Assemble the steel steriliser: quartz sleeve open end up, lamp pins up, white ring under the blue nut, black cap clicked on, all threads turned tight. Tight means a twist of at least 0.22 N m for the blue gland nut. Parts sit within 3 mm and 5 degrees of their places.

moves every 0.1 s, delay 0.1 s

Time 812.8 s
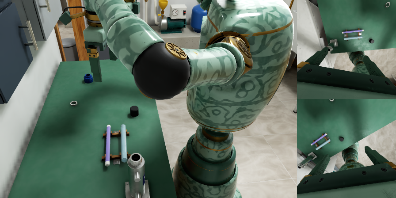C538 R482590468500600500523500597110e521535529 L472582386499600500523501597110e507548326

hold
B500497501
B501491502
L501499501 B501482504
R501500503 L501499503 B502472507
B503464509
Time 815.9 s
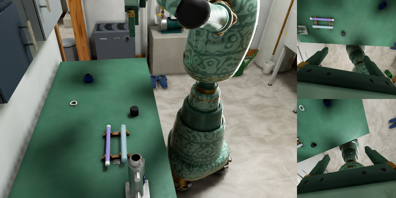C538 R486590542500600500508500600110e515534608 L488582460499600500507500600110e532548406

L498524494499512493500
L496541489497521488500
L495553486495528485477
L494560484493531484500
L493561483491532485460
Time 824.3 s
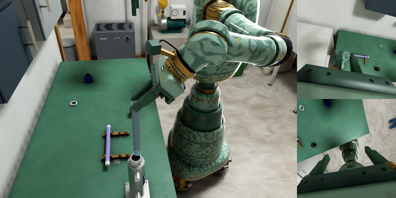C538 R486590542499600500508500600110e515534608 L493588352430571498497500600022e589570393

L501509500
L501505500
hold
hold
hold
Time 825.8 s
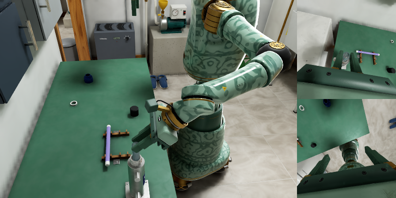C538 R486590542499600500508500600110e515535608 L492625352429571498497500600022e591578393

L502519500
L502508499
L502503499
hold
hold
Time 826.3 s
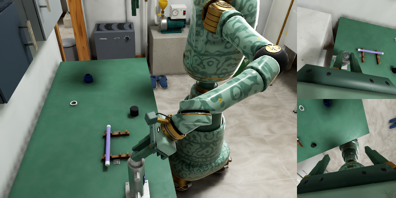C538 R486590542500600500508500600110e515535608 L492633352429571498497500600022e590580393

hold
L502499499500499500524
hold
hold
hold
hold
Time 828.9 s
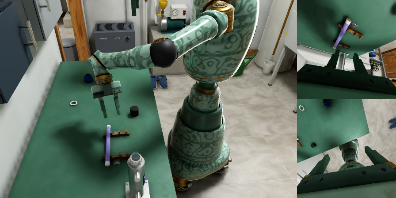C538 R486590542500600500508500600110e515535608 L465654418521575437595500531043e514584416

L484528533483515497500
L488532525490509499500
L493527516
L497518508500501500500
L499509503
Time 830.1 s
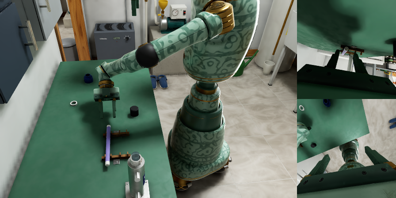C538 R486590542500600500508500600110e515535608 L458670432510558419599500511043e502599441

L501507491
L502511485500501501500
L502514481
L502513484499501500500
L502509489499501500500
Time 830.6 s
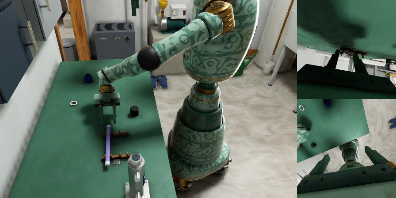C538 R486590542500600500508500600110e515535608 L458674426509558419599500511043e504602439

L501504495
hold
hold
L500499500500500500460
L500499500500500500460
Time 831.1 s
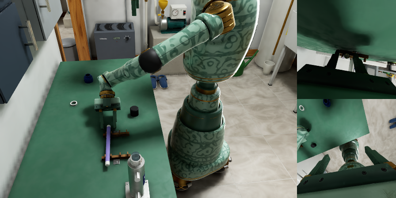C538 R486590542500600500508500600110e515535608 L459677423508557418600500510043e505603439

L501499500500500500460
hold
hold
hold
L500492500
L501482499501499501500
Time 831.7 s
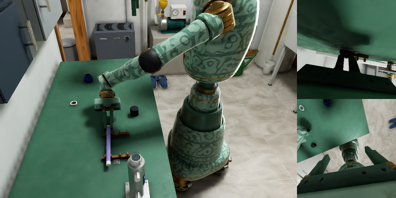C538 R486590542500600500508500600110e515535608 L459677423508557418600500510015e505603438

L506469493507495501500
L513460485512490501500
L519457479517485503500
L522458475521482505500
L522459473523480507500
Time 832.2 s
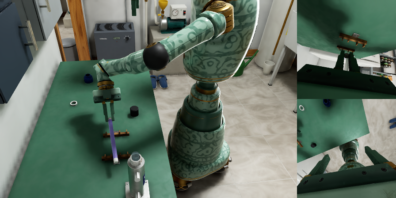C538 R486590542500600500508500600110e515535608 L464660418515570431597501523015e511590421

L522458473523480508500
L521458473522480510500
L520457473521480512500
L519456473520480514500
L519456472520480515500
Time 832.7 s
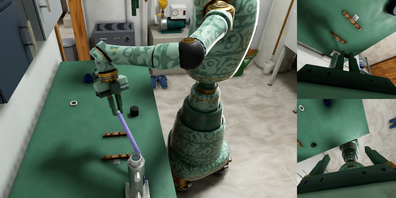C538 R486590542500600500508500600110e515535608 L475638403517595473582501557015e535577399

L518456472518481516500
L516455472516481518500
L516455471515481519500
L516454470514481520500
L515454470512481520500
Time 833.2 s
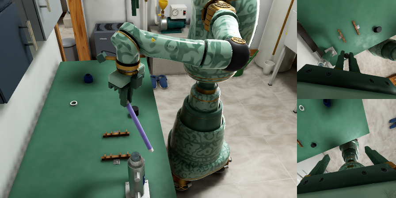C538 R486590542500600500508500600110e515535608 L485614388487599508556501583015e563573391

L515454469510481521500e535507500
L516455469508483519500e528508501
L516457469505487515500e518506502
L516461470503492510500e504500501
L515468474501495505500
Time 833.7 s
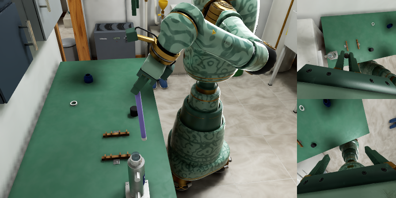C538 R486590542499600500508500600110e515534608 L494589371449585514526500597015e580576391

L511476481500498502500
L508484488
L504492495
L501498499
hold
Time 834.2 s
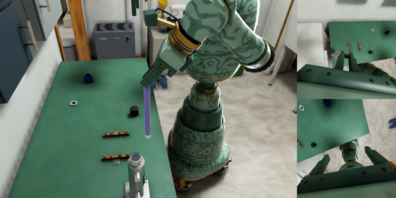C538 R486590542499600500508500600110e515535608 L500577362444582513522500598014e577574391

hold
hold
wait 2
L497500497
L494501493
L489503487499500501500
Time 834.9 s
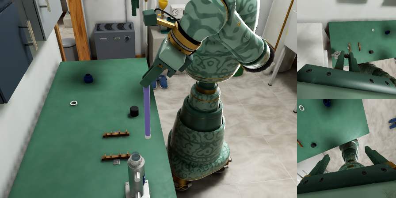C538 R486590542499600500508500600110e515535608 L499578361444582513522500597014e576574391

L486505483498499501500
L486506483
L489508485498500501500
L494511491
L498511497
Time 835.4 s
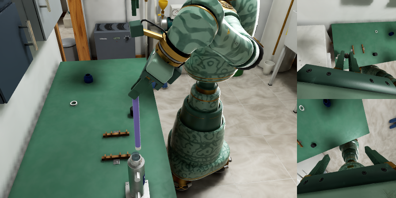C538 R486590542499600500508500600110e515535608 L493581353444582512523502597014e568572391

L501509499
L501505500
hold
hold
hold
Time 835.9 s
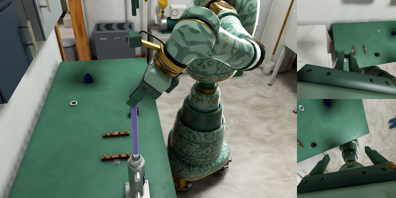C538 R486590542500600500508500600110e515535608 L492585352443582511522502597014e570572391

L501508500
L500518500
L500530500
L501539501
L501544500e515510500
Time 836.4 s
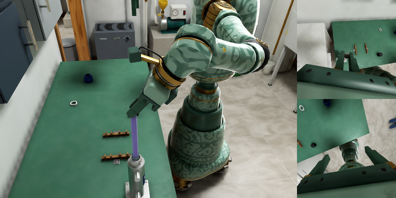C538 R486590542500600500508500600110e515535608 L492595352443582511522503597014e574574391

L501545500e512511500
L501546500e509508500
Re500500501 L501545500e506507501
L501540500500499500500
L501533500
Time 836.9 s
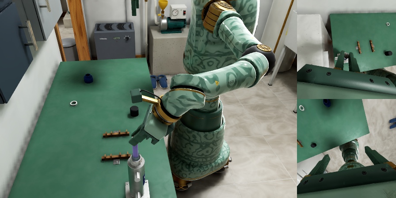C538 R486590542499600500508500600110e515535608 L492620352443582511522502597014e579578391

L502522500
L501510501
L500503501
hold
hold
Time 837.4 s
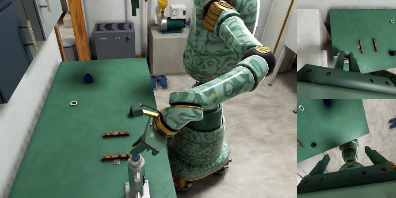C538 R486590542499600500508500600110e515535608 L492629352443582511522503598014e580580391

hold
hold
L501499500500500500528
hold
hold
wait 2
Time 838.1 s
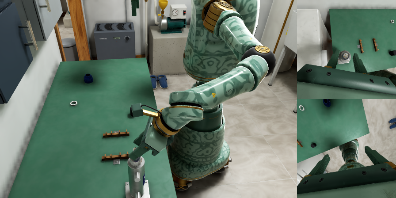C538 R486590542500600500508500600110e515535608 L492628352443582511522503598042e580579391

hold
hold
hold
L506491500
L509482502
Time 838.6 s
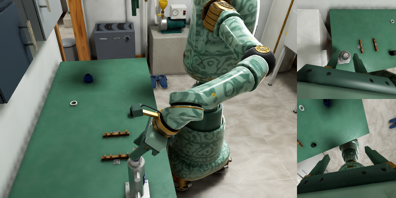C538 R486590542500600500508500600110e515535608 L492628352443582511522503598042e580579391

L496482516
L477486532501499500500
L465493542501498500500
L461500547501498501500
L465507549501498501500e486498498
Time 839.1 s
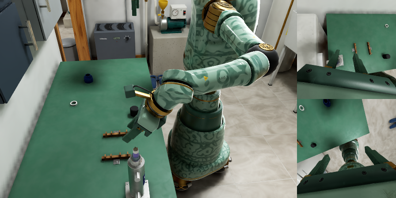C538 R486590542500600500508500600110e515535608 L485621364443582510520502598042e581578391

L469513551501498500505e484499498
L472518551501498501500e482498499
L473522551500498501504e479497501
L475523551500498501500
L475523552501498501503
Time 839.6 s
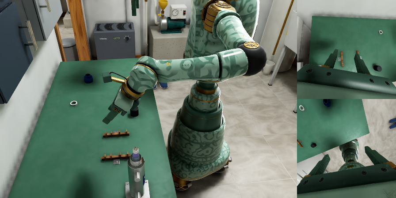C538 R486590542499600500508500600110e515535608 L467629391442581508516502599051e571576391

L476523551
L476523551501498500504
L475523551e456500509
L475523552500498501500e454499513
L475522551500498501500e453502517
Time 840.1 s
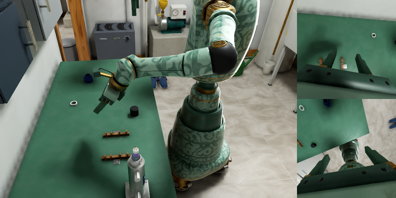C538 R486590542499600500508500600110e515535608 L453642419441580507512501599058e551576393

L475523550500498500500e452508522
L475523550500497500500
L475523551
L475522550500498501500
L474523550501498501500
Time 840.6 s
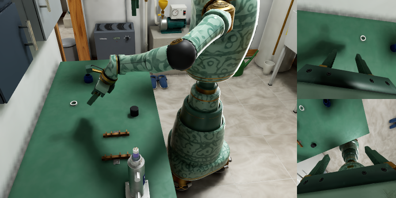C538 R486590542499600500508500600110e515535608 L438655447440580505509501600058e524581406

L472522544500498501500
L469521537500498501500
L465519527e473514543
L465517518e477511542
L471511510
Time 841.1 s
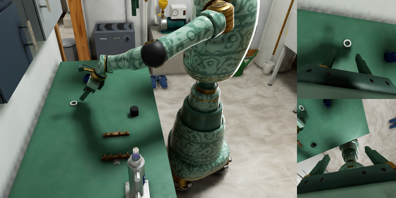C538 R486590542499600500508500600110e515535608 L421667470439579504506499600058e506591429

L481507503
L490503499
hold
hold
hold
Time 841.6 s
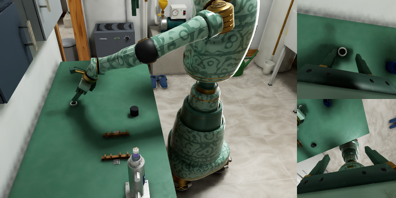C538 R486590542499600500508500600110e515535608 L412671473439579504506500600058e501594439

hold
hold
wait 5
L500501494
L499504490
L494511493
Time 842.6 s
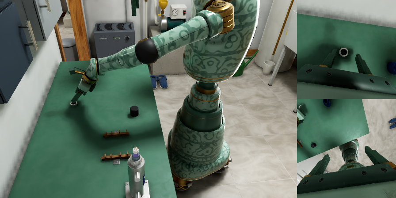C538 R486590542500600500508500600110e515535608 L412672471438579503506500600058e502594439

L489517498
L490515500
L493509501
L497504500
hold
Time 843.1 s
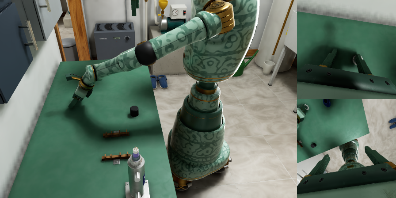C538 R486590542500600500508500600110e515535608 L408678470439579504506500600058e501599446

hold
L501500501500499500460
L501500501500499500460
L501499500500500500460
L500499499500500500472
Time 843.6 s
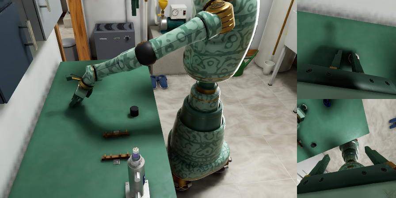C538 R486590542500600500508500600110e515535608 L408678470439579503505500600019e501600446

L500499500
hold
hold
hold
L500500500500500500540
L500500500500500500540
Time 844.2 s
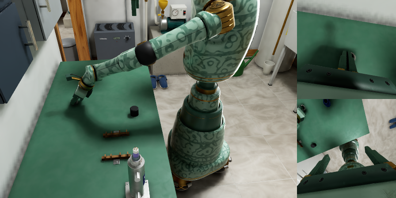C538 R486590542500600500508500600110e515535608 L407678470439579503505500600004e501600446

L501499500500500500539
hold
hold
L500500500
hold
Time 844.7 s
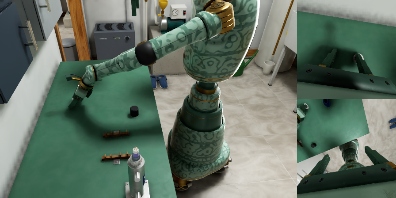C538 R486590542500600500508500600110e515535608 L408678470439579503505500600060e501600446

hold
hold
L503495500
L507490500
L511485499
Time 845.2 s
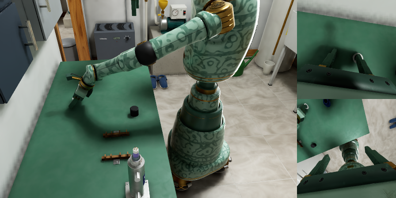C538 R486590542500600500508500600110e515535608 L408677470439579503505500600060e501599446

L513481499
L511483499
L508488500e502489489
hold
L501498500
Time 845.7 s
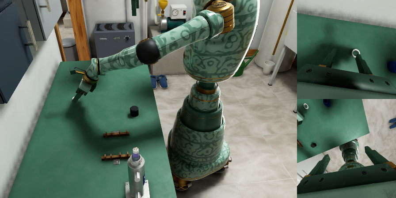C538 R486590542500600500508500600110e515535608 L413670470438579503505500600060e502593436

L501500500
hold
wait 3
L501500507
L501500514
L500503522
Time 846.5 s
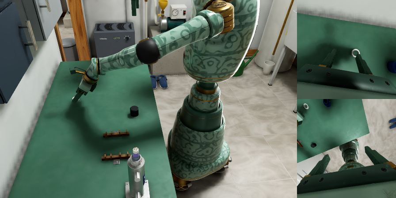C538 R486590542500600500508500600110e515535608 L414670472439579503505500600060e502593437

L498507525
L492514518
L487519507
L489517501
L493510500
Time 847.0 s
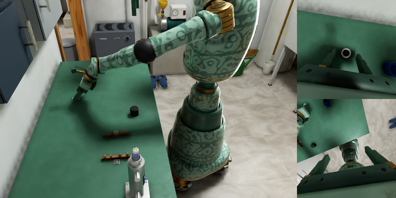C538 R486590542500600500508500600110e515535608 L410677480439579503505500600060e499599450

L496504500
hold
hold
L501500500500500500460
L501500500500500500460
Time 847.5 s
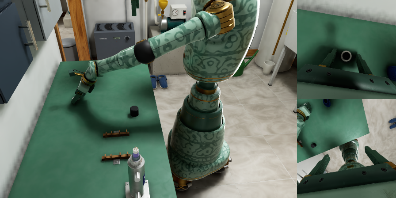C538 R486590542499600500508500600110e515535608 L408679480439579503505500600060e499601452

L501499500500500500460
L500499500500500500468
hold
hold
hold
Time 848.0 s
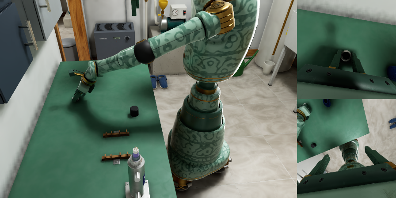C538 R486590542500600500508500600110e515535608 L408679480439579503505500600032e499601452

L501492500
L502483500
L508470500e499476478
L517460500
L530460493500500498500
